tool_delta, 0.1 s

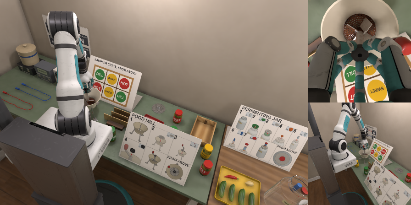R -352 930 996, 0 100 0, 32 0 95, 27, tips 0 -21 147, 21 -7 146, 11 18 147, -12 17 146, -20 -6 146. Base. Camera 1924, 7 71 70, 100 -10 0

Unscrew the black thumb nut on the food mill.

R501499500500500448485t500512495i483505490m492483491r509488492l516505491 B500500500
